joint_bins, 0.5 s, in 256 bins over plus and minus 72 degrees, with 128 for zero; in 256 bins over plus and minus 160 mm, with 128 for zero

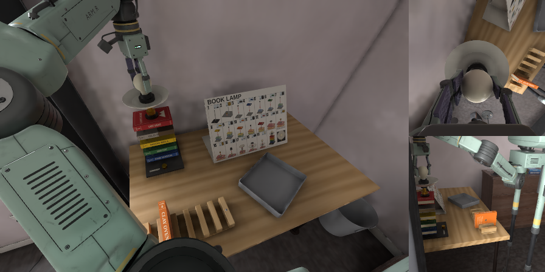R joints -39 121 81 67 -116 -108 34, 781 -2 376, 0 0 -100, -93 -36 0, 55. Torso joints 609. Base. Head -20 44. Camera 233 -28 622, 68 -24 -70, -33 -94 0

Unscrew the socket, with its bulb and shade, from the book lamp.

128 128 128 128 128 128 23 103 128 128 128 128 128 128
